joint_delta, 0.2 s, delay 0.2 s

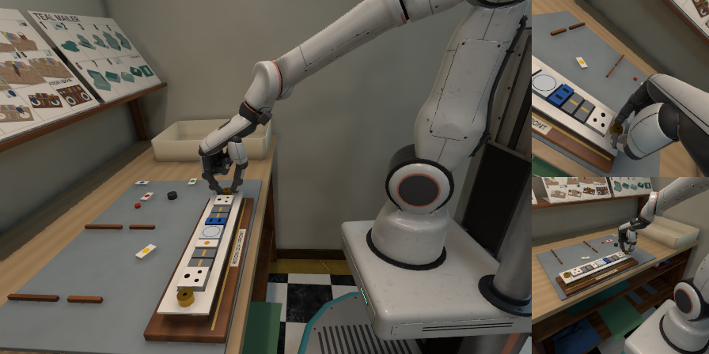R joints 26 -15 134 19 35 -53, 483 -128 82, 0 1 -100, 100 -6 0, 5, tips 17 48 176, 23 87 178, 9 61 100, -14 57 89, -30 56 80. Torso joints 362. Base. Camera 371 519 429, 1 -90 -45, -100 2 -6

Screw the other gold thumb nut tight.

R432474523224437964495t509524492i503477492m500500493r500501493l500502495 B500500500
